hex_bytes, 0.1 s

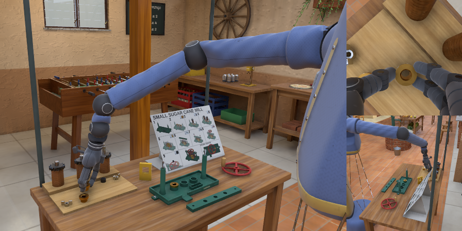R -346 638 1171, -26 96 5, 12 -1 99, 28, tips 0 -25 176, 15 25 178, -15 25 178. Base. Camera 685, 1 27 96, 100 -3 0

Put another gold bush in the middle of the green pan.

7718987767F18457FEEA9800800800800800800800800800800800800
